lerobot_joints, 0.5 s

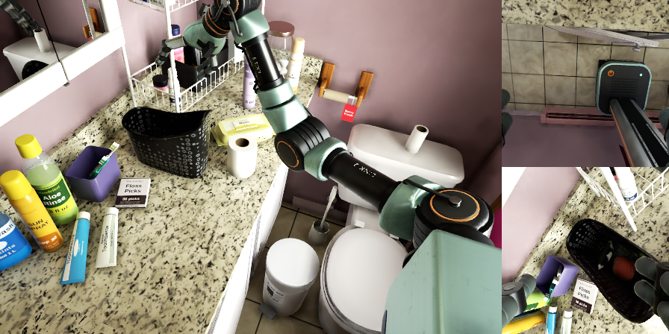R joints 71 32 75 -157 109 -49, 669 -485 348, 61 -8 -79, -64 -63 -44, 88, tips 0 -53 145, 12 52 147, -12 52 147. L joints 19 146 126 -32 79 -71, 314 326 335, 0 0 -100, 0 -100 0, 126, tips 0 75 145, 12 -74 147, -12 -74 147. Torso joints 664. Camera 282 161 757, 20 -68 -71, -94 -35 7
{"right_j1.pos": 71.3, "right_j2.pos": 31.9, "right_j3.pos": 74.5, "right_j4.pos": -156.6, "right_j5.pos": 109.2, "right_j6.pos": -49.3, "right_grip.pos": 70, "right_thumb_x.pos": 0.0, "right_thumb_y.pos": -53.4, "right_thumb_z.pos": 145.2, "right_index_x.pos": 11.5, "right_index_y.pos": 52.0, "right_index_z.pos": 146.7, "right_middle_x.pos": -11.5, "right_middle_y.pos": 52.1, "right_middle_z.pos": 146.5, "left_j1.pos": 19.5, "left_j2.pos": 146.5, "left_j3.pos": 125.9, "left_j4.pos": -32.1, "left_j5.pos": 78.9, "left_j6.pos": -70.7, "left_grip.pos": 100, "left_thumb_x.pos": 0.0, "left_thumb_y.pos": 75.2, "left_thumb_z.pos": 145.4, "left_index_x.pos": 11.5, "left_index_y.pos": -74.1, "left_index_z.pos": 146.5, "left_middle_x.pos": -11.5, "left_middle_y.pos": -74.1, "left_middle_z.pos": 146.5, "t1.pos": 663.6}

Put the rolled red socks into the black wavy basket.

{"done": true}
